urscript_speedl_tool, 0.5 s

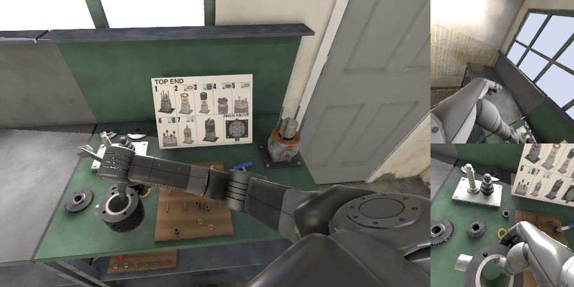R -275 570 341, -35 91 -24, 23 34 91, 24, tips 13 27 124, 19 65 125, 4 67 125, -12 64 122, -28 61 110. L -452 41 -33, 7 44 90, 100 3 -9, 96, tips 15 12 123, 21 -106 124, 4 -106 125, -13 -107 122, -28 -104 102. Base. Head -34 45. Camera 1472, 0 71 70, 100 0 0

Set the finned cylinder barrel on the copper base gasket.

speedl(in_tool([-0.060, 0.047, -0.095, 0.09, -0.11, -0.30]), a=5) # right
rq_move(232) # right
set_thumb([0.000, 0.000, 0.000]) # right
set_index([0.000, 0.000, 0.000]) # right
set_middle([0.000, 0.000, 0.000]) # right
set_ring([0.000, 0.000, 0.000]) # right
set_little([0.000, 0.000, 0.000]) # right
speedl(in_tool([0.001, 0.001, 0.001, 0.00, 0.00, 0.00]), a=5) # left
rq_move(0) # left
set_thumb([0.000, 0.000, 0.000]) # left
set_index([0.000, 0.000, 0.000]) # left
set_middle([0.000, 0.000, 0.000]) # left
set_ring([0.000, 0.000, 0.000]) # left
set_little([0.000, 0.000, 0.000]) # left
set_base([0.000, 0.000, 0.000])
set_head([0.00, 0.00])
